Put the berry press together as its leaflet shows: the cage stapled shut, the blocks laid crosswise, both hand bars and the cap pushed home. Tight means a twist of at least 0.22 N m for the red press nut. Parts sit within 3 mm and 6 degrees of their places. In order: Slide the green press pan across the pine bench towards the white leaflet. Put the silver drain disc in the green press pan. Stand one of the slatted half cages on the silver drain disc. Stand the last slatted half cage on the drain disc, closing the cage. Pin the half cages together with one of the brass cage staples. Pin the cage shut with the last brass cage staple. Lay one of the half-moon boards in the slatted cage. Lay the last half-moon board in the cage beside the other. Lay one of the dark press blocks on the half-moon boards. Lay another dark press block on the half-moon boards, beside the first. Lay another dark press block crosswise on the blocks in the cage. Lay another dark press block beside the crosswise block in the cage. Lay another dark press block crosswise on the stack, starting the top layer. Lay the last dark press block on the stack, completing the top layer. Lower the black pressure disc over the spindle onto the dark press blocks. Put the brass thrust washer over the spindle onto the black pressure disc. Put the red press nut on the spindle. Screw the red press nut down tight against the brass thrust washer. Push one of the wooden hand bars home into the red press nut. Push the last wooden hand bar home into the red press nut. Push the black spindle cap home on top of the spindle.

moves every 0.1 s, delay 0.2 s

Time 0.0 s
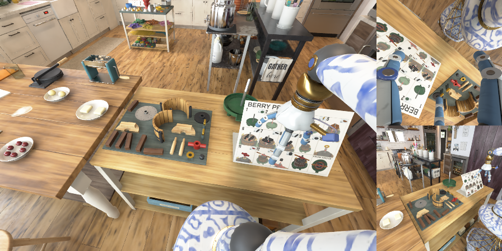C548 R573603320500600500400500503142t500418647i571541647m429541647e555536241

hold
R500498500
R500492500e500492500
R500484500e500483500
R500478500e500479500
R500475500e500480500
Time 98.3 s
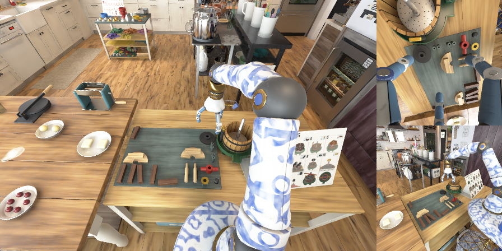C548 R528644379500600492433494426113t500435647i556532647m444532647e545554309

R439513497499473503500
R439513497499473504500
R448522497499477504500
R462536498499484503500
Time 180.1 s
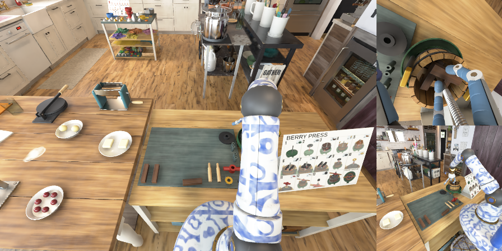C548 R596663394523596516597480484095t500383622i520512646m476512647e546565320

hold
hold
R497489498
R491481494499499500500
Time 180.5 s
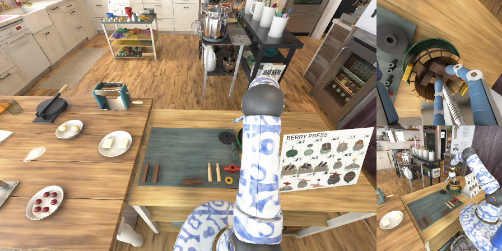C548 R596660393523596516597480484095t500383622i520512646m477512647e546564319

R474489482497499500500m500501500
R457502472495498500500
R450509467494498499500
R449510465493498499500
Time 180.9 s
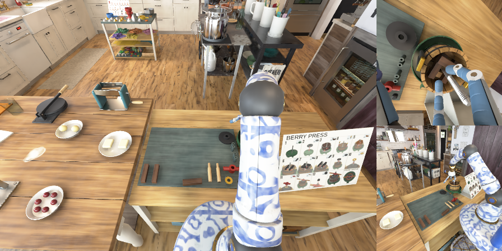C548 R587656388523596514597479486095t500383622i520512646m478512647e542559315

R449511465493498500500
R449511465493498501500
R449511465492498500500m500501499
R449511465492498500500
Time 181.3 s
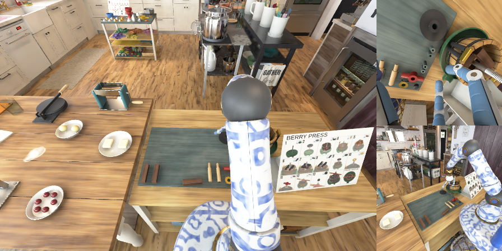C548 R565660373523597506597478492095t500383622i520512646m478512647e530553307

R449511465493498500500
R449511465493498501500m499500500
R449511466493498501500
R449511466493498501500
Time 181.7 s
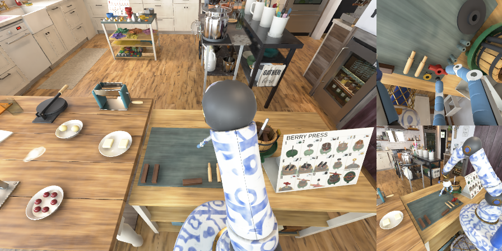C548 R542665357523597497597477497095t500383622i520512646m478513646e520550300

R449511465493498501500
R449512465493498500500
R449512465493497500500
R452512467494498501500
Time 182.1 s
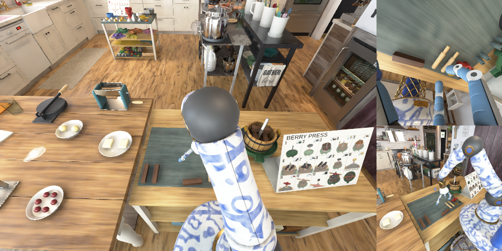C548 R520670342523597489597477503095t500383622i520512646m477513646e511549294

R462513473495499501500
R474515482496499501500
R487515491
R496513497499500501500
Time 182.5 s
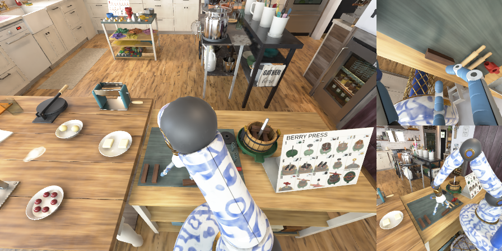C548 R501676329524595482597477508095t500383622i520512646m477513646e502552291

R500509499
R500505500
hold
hold
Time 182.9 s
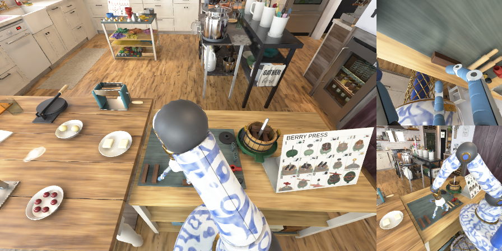C548 R499681327523595481597478508095t500383622i520512646m477513646e499555293

hold
Ri506503501m497502500
R500500500
hold
hold
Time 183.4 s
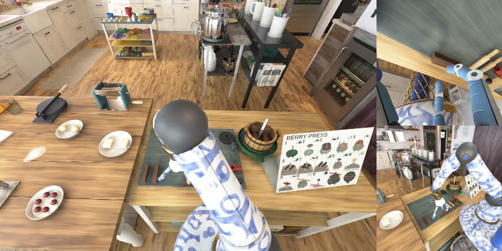C548 R499681327523595481597478508098t500383622i523513647m476514647e499555293

hold
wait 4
R500506500
R500513500500500501500
R500521500
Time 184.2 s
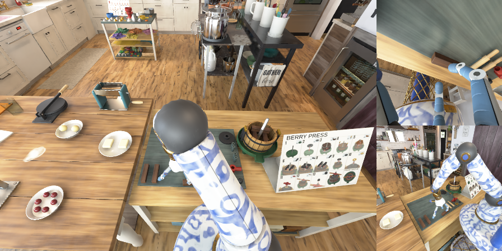C548 R499682327523595481597478508102t500383622i526515647m474515647e498555293

R500525499
R499522499
R499515500
R500507500
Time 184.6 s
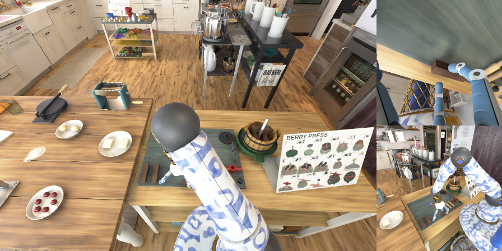C548 R499691327523595480597479508102t500383622i526515647m474515647e496561298

hold
R501500500
hold
Ri491495500m509495500
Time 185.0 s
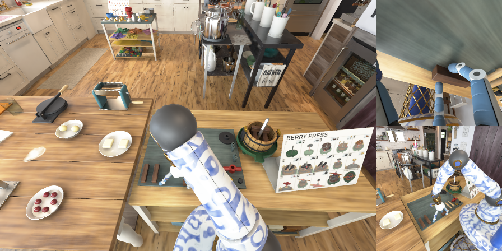C548 R498694327522596481597479508102t500383622i526515647m474515647e494563300

Ri489494500m510494501
Rm509495500
Ri495497499m506497499
Ri492496498m509496498
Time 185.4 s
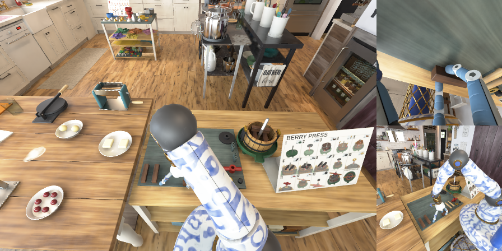C548 R499694327522596481597479508091t500383622i519511648m481511648e494563300

Ri489495496m512495496
Ri487494495m515495495
Ri485495493m518496493
Ri482496492m519498492
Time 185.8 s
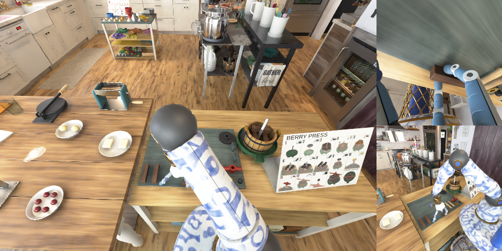C548 R499694327522596481597479508088t500383622i518508648m482508648e494563300

Ri481498492m520501492
hold
hold
R500492500
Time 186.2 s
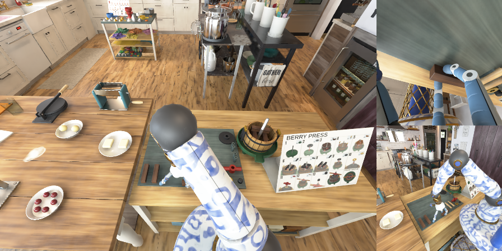C548 R499694327522596481597479508087t500383622i518508648m483507648e494563300

R502483501
R514477508500501501500
R527476515500502500500
R536479521500503500500
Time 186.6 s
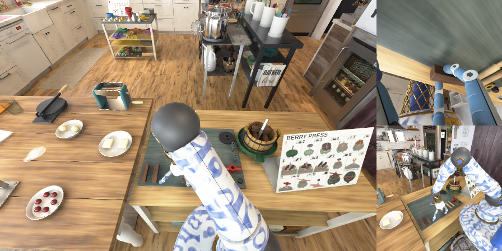C548 R500689327522596481598479508088t500383622i518508648m484509648e496561298

R540482524500503500500
R542482525500503499500
R543482525500504499500
R543482525500504500500
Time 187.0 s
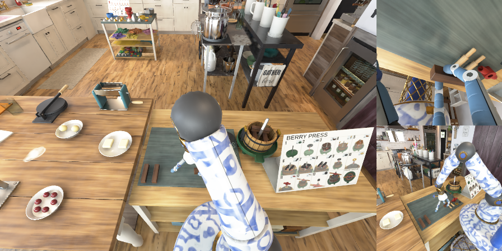C548 R516680337520596480598480504088t500383622i518508648m484509648e505555299

R543483525500503500500
R543483525500503499500
R542483525500503499500
R542482525500503499500
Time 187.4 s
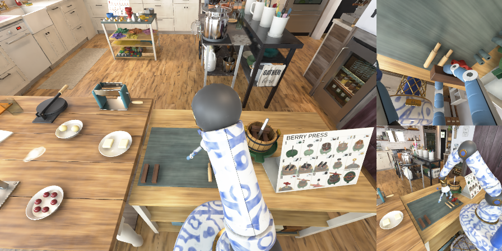C548 R535672348519596479598480498088t500383622i518508648m484509648e515554303

R542482525500503499500
R542483525500504499500
R542483525500504500500
R542483525501503500500
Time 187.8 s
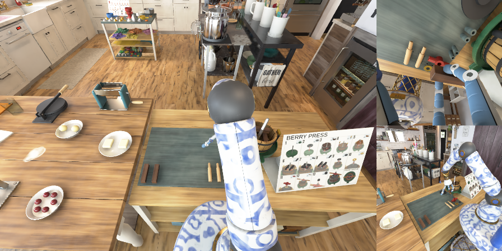C548 R553664359518596478598480493088t500383622i518508648m484509648e523555309

R543483524501503499500
R542483525500503499500
R542484525500503500500
R542488525500503500500
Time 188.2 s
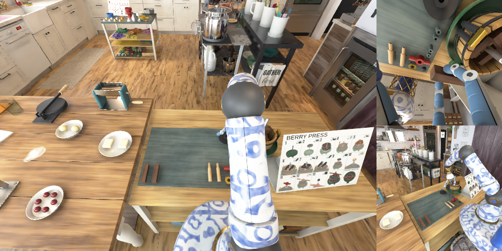C548 R572656370517596477597480488088t500383622i518508648m484509648e532560315

R539495523501503499500
R525510515501502499500
R511521506
R502520501
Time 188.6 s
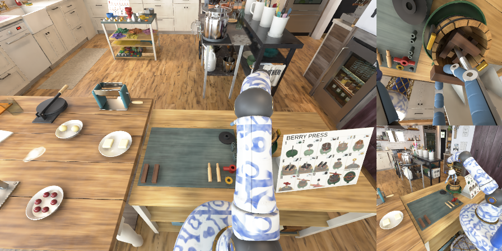C548 R590653380516596476596480483088t500383622i518508648m484509648e544570324

R499514500
R499508499
R500504500
hold
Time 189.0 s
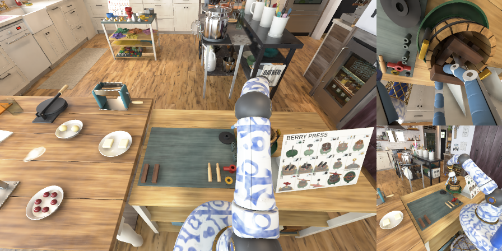C548 R591661380516596476596480483088t500383622i518508648m484509648e546575327

hold
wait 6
R502502499
R504504498500501500500
R505510498
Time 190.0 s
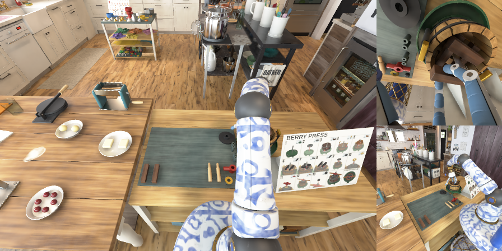C548 R591661381516596476596479483088t500383622i518508648m484509648e546575327

R504515499500501500500
R502514499
R501510499
R501505500
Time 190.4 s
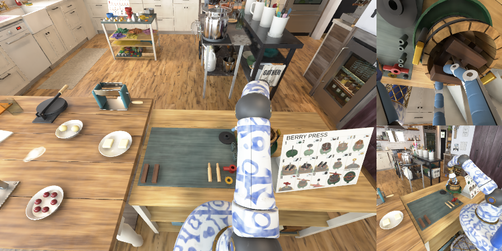C548 R593666380516596476596480482088t500383622i518508648m484509648e547577328

hold
R500500500
hold
Ri506504500m498501500
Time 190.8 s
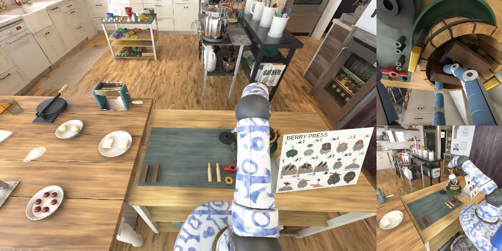C548 R593669380516596476596480482088t500383622i518508648m484509648e547578329

Ri510506500m496502500
Ri509505499m495503500
Ri507504499m497502500
Ri500501500m500500499
Ri495498501m502499500
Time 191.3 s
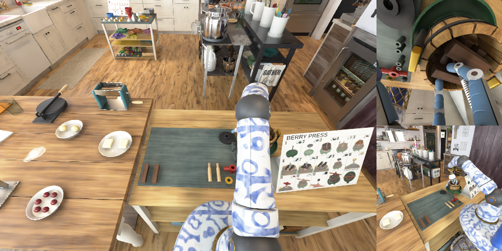C548 R593669380516596476596480482096t500383622i526512647m481511648e547578328

Ri490496501
Ri494497500
Ri499499500
Ri502501499
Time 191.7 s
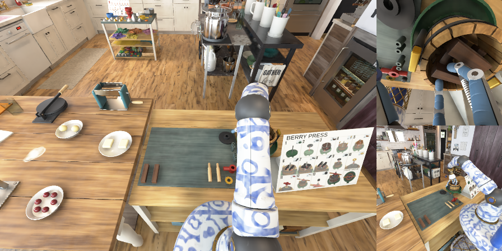C548 R593669380516596476596480482094t500383622i524511648m481511648e547578328

Ri503502499
Ri502501500
hold
R500499499i500500501
R500493500i499500500
R500487500
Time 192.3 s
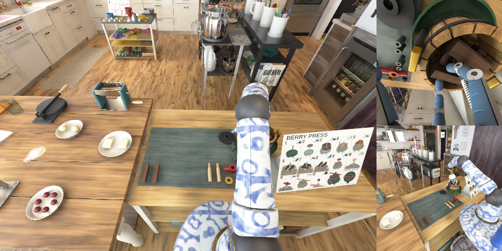C548 R593669380516596476596480482094t500383622i524511647m481511648e547578328

R500481500
R500479500
R500487500
hold
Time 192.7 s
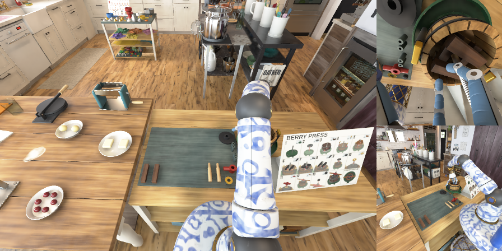C548 R593663380516596476596480482094t500383622i523511648m481511648e547576327

hold
hold
R500488500
R500474500
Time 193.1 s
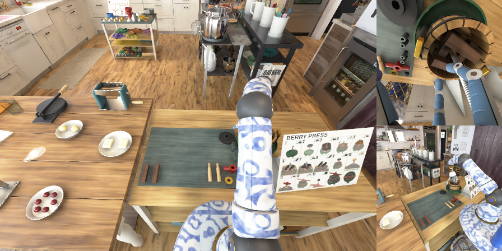C548 R593660380516596476596480482094t500383622i523511648m481511648e547575327

R500459499
R500447500
R501442500
R501442500500501500500i500501500
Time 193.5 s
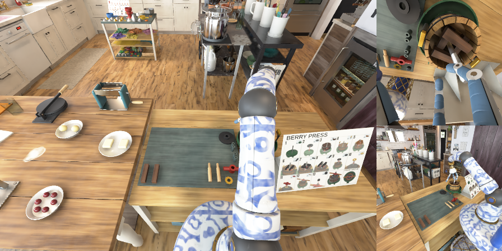C548 R593646380516596476596480482094t500383622i523511648m481511648e547571324

R502450503501506499500i500501499m499500499
R504464506503512499500i500501499
R507489511506520498500i500501499m499501499
R509511514509527498500i500501500
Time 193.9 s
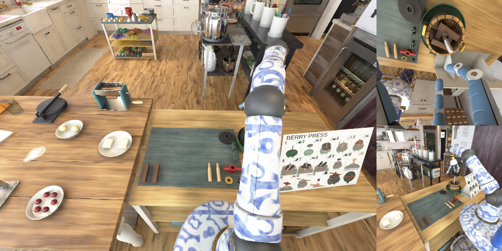C548 R593623381515596478595479475094t500383622i523512647m481511647e549567321

R509521515510530498500
R510522515510530498500
R509522515509530499500
R509521515509530500500
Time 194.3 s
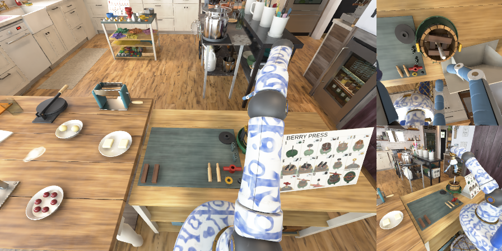C548 R597627387511598485576482437095t500383622i523513647m481512646e553572324

R510521515509530500500
R509521515509530501500
R509521515509531502500
R509521515509531503500
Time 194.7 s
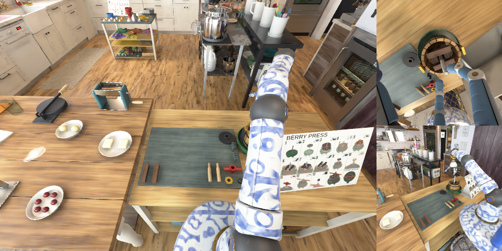C548 R601637394506600494539492408095t500383622i523513647m481512646e557578327

R509524515508530503500
R509527514507527503500
R506531509505517502500
R502531503502507501500
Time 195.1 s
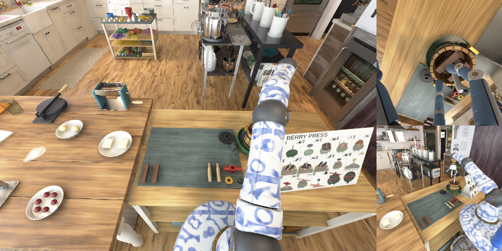C548 R605647401502600503493503400095t500383622i523513647m481512646e561584329

R500523501
R500515500
R499509500
R499504500
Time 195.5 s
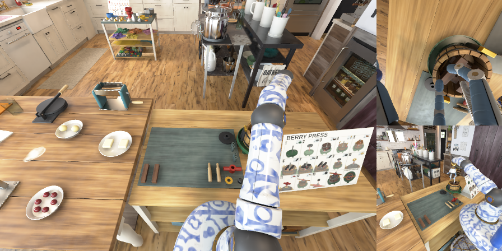C548 R606659402501600506482506402095t500383622i523513647m481512646e562588330

R500502500
hold
hold
hold
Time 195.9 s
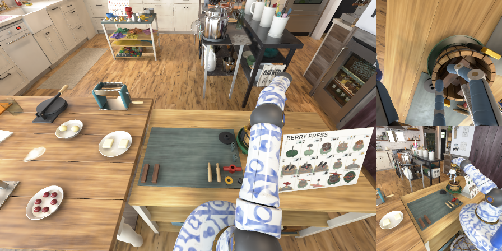C548 R606661402501600506482506402095t500383622i523513647m481512646e562589330

Ri506504500m490505500
hold
hold
hold
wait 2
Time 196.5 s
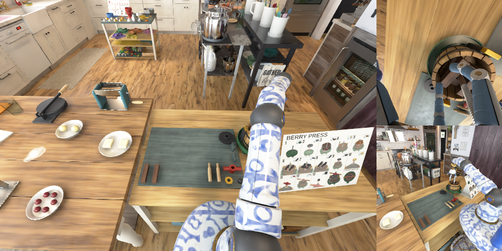C548 R606661402501600506482506402105t500383622i528516647m472516647e562589330

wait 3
R499509500
R499517500501500500500
R499515500
R499508498
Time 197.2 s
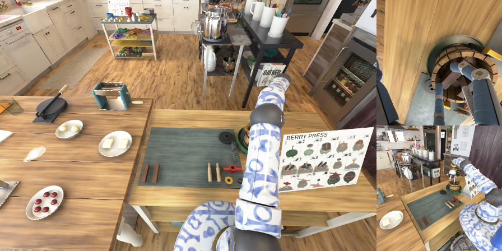C548 R605663403501600506482506402107t500383622i529517647m471517647e561589331

R499503497
R500500496
hold
hold
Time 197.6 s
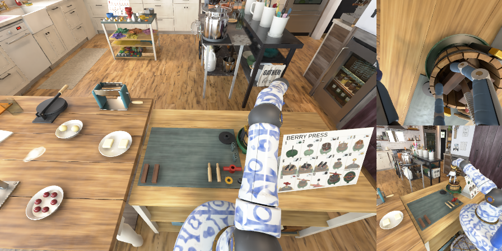C548 R605667402501600507483507402107t500383622i529517647m471517647e560589331

hold
hold
R500498501
R500494501
R500487500
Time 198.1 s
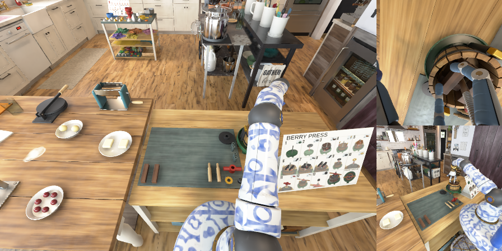C548 R605667401501600507483507402107t500383622i529517647m471517647e560588331

R500482500
R500487500
hold
hold
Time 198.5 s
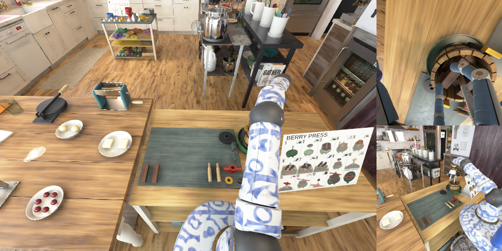C548 R605661402501600507482507402107t500383622i529517647m471517647e560587330

hold
R500488500t500540524m501500500
R499474499t500547525
R494460496500498500500t500539516
R486453494500495499500t500521503
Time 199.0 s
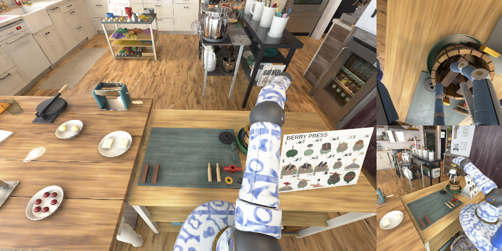C548 R605658402501600507482507402101t500391630i529517647m471517647e560586329

R470464486499490499500t500515500
R454481478498485499500t500516500
R447492474498482499500t500517500
R445496474498481499500t500515500
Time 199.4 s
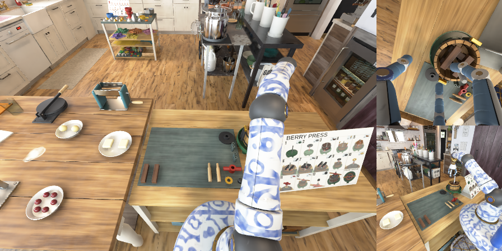C548 R598642398501600507491507401071t500435646i529517647m471517646e554574325

R445497474498481499500t500512500
R445498474498481499500t500512500
R445498473498481500500t500512500
R445498473498481500500t500506499i490494497m509494497
